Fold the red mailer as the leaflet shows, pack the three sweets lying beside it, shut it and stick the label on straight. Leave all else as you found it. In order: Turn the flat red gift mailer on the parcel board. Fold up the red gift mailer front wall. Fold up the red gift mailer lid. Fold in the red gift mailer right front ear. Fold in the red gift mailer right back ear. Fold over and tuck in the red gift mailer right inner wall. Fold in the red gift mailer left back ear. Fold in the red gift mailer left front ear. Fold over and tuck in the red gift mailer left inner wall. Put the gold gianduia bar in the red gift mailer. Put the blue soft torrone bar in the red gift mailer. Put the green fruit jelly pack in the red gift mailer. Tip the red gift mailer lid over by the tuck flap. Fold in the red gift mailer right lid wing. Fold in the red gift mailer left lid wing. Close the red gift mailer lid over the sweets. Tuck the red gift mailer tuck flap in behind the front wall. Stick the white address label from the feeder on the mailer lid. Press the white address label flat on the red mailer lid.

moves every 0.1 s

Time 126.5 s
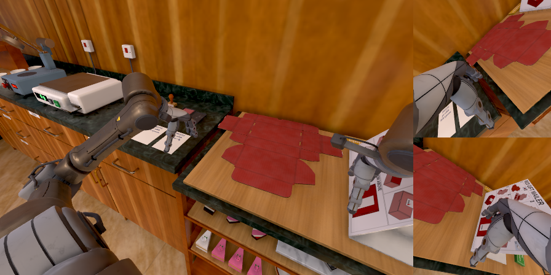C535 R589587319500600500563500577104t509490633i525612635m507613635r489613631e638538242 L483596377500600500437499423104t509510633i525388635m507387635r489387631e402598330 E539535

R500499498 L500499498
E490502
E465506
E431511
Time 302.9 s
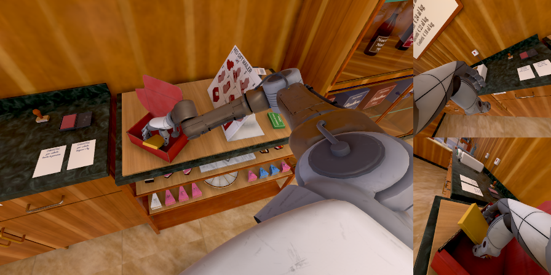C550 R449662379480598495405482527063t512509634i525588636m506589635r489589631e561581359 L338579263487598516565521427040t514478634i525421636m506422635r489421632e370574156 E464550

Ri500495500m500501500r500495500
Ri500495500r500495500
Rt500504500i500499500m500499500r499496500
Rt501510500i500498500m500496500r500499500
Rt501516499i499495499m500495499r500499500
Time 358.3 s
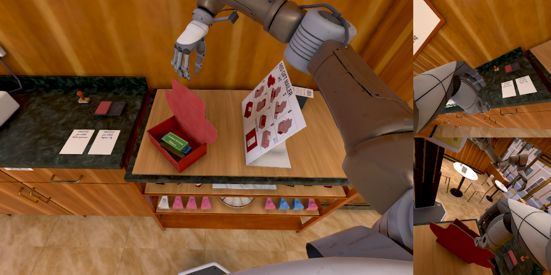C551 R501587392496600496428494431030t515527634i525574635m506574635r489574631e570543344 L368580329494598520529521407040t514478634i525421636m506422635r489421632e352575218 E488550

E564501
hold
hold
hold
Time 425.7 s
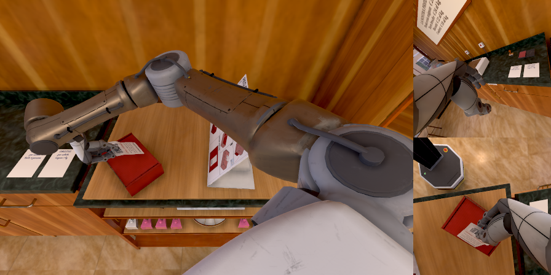C549 R422635349557561555456579457000t517543633i525555635m507555635r489551631e486560345 L338580259486598516567521428049t513482634i525416635m507416635r489416631e373553145 E462549

R502500502t494511496
R503500503t494511496
Rt494511496
Rt494511496
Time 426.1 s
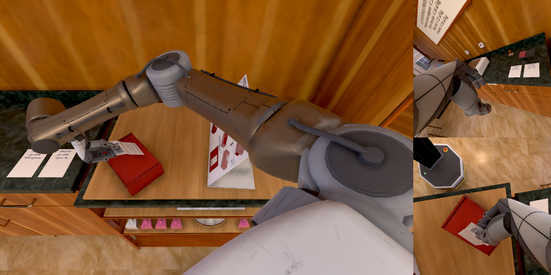C549 R423635350557561555456579457000t517543633i525555635m507555635r489551631e487561345 L338581259486598516567521428049t513482634i525416635m507416635r489416631e373553145 E462549

Rt494511496
Rt494511496
R502506498t494511496
R504518497500500501500t494511496
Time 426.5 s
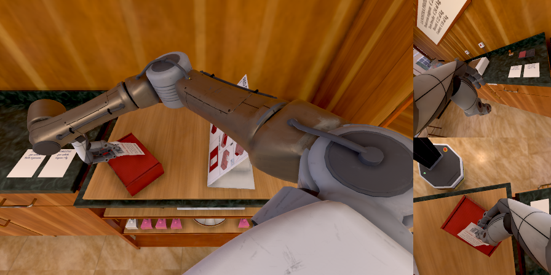C549 R423637349557562555456579457000t517543633i525555635m507555635r489551631e487561345 L338581259486598516567521428049t513482634i525416635m507416635r489416631e373553145 E462549

R504524497498500503500t494511496
R502523496495500506500t494511496
R500520497493500508500t494511496
R501518498492499508500t494511496
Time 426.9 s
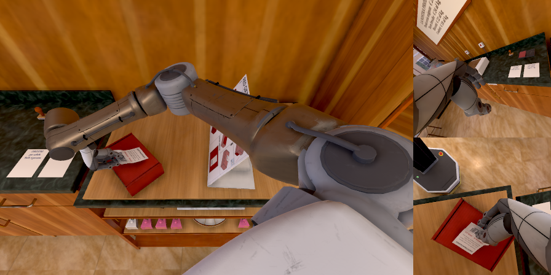C549 R423646348552569550451573453000t517543633i525555635m507555635r489551631e490568346 L338581259486598516567521428049t513482634i525416635m507416635r489416631e373553145 E462549

R501515499491500509500t494511496
R501512499491500510500t494510496
R502508500493500508500t494510496
R502503500t494511496
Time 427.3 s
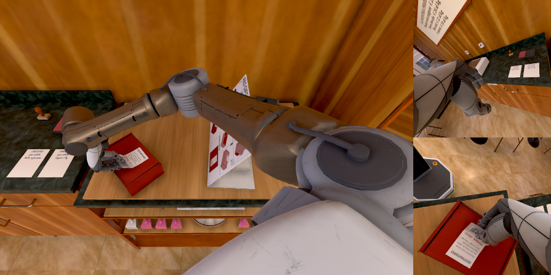C549 R422652347543580542442560444000t517543633i525555635m507555635r489551631e497573349 L338581259486598516567521428049t513482634i525416635m507416635r489416631e373553145 E462549

Rt494511496
Rt494511496
Rt494511496
Rt494511496
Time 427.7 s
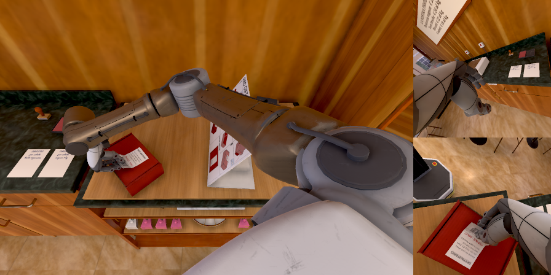C549 R422653348543581541442559444000t517543633i525555635m507555635r489551631e497573350 L338581259486598516567521428049t513482634i525416635m507416635r489416631e373553145 E462549

Rt494511496
R502499499500499500500t494511496
R502499499500498500500t494510496
R502499499500498500500t494510496
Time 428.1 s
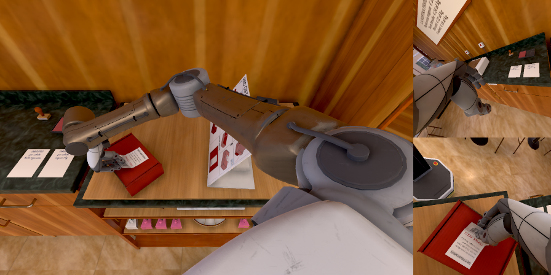C549 R422653347542581542443559443000t517543633i525555635m507555635r489551631e497573349 L338581259486598516567521428049t513482634i525416635m507416635r489416631e373553145 E462549

Rt494511496
R502499499500499500500t494511497
Rt494511497
Rt494510496
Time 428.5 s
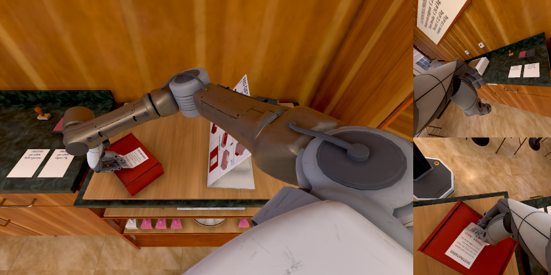C549 R422653347542580542444559442000t517543634i525556635m507555635r489551631e497573349 L338581259486598516567521428049t513482634i525416635m507416635r489416631e373553145 E462549

Rt494511496
R502499500t496508497i499496499m500497499
R503497501t499502500i500499500m500499500e499497500
R504496503t500499500i500501500m500501500e500496501
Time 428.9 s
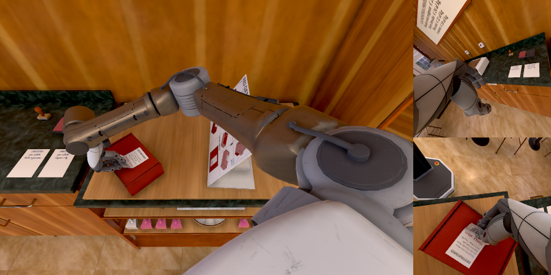C549 R422652348542581542444559442000t517542634i525556635m507555635r489551631e497572350 L338580259486598516567521428049t513482634i525416635m507416635r489416631e373553145 E462549

R504496502r500501500e501496501
Rt500499500i500501500m500502500r500502500
Rt500499500i500501500m500502500r500502500
Rt500497500i500503500m500504500r500504500
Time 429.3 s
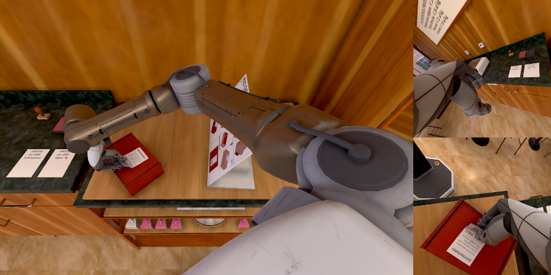C549 R423652348541581542444559442001t517541634i525558635m507557635r489553631e498571351 L338580259486598516567521428049t513482634i525416635m507416635r489416631e373553145 E462549

Rt499494500i500508499m500510500r500508500
Rt499495500i500509499m500511500r500509500
Ri499508499m500510500r500510500
Ri499504500m500507501r500506500
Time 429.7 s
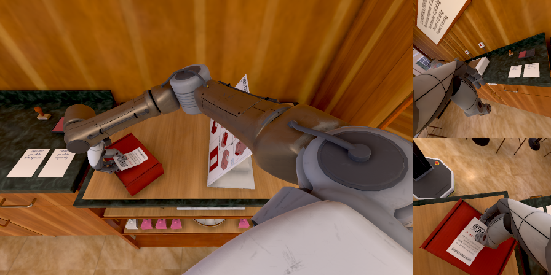C549 R423652348541581542444559442017t516535634i525569634m507568634r488565631e498571350 L338580259486598516567521428049t513482634i525416635m507416635r489416631e373553145 E462549

hold
R501499498i500499501m500502501
Ri500497501m500497501
Rm500495500
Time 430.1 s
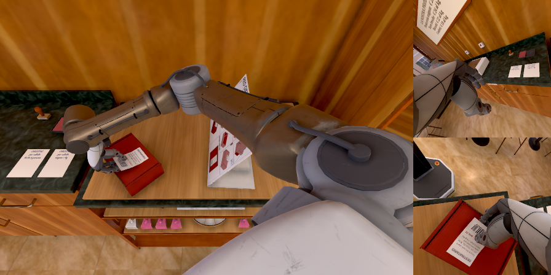C549 R423652348542580542444559442017t516535634i525568636m506569636r488566631e498571350 L338580259486598516567521428049t513482634i525416635m507416635r489416631e373553145 E462549

Rt500498501i500499500m500499500r500503500
R503498502497500503500t499494501i500505500m500504500r500506500
R505497503493500507500t499491500i500508500m500508500r500509500
R507497505490500510500t498490500i500511500m500510500r500510500
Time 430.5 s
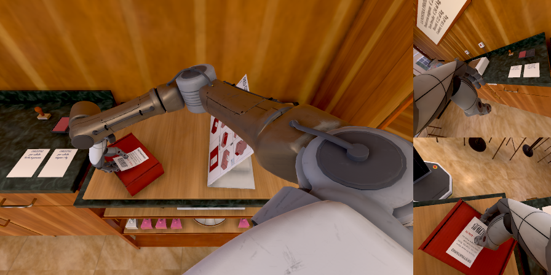C549 R423651349538584539441554440026t515530635i525572636m507572636r488572631e502572352 L338580259486598516567521428049t513482634i525416635m507416635r489416631e373553145 E462549

R507498505489500511500t499492500m500508500r500508500
R507499505489500511500t499495500
R506499504489500510500
R505500504490500510500
